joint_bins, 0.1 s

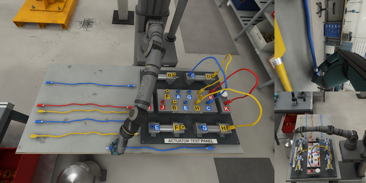R joints 3 67 -21 39 -20 29 -7, 723 -219 834, 4 -68 -73, 100 4 1, 1, tips 12 30 104, 14 50 105, 5 37 58. Torso joints 429. Base. Camera 754 -136 1482, -44 5 -89, 0 100 5

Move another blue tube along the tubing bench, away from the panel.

130 125 131 124 129 134 123 0 128 128 128 128 128 128 128 128 128 128 128 128 128
